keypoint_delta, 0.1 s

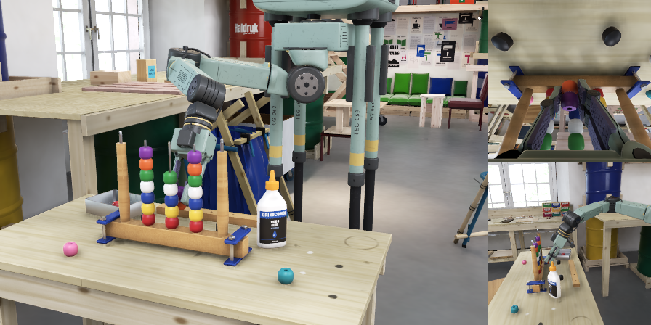R -136 323 1076, -20 85 -49, 92 0 -38, 26. Camera 414, 0 23 97, 100 0 0

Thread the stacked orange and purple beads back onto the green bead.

R505439503523500490477500510
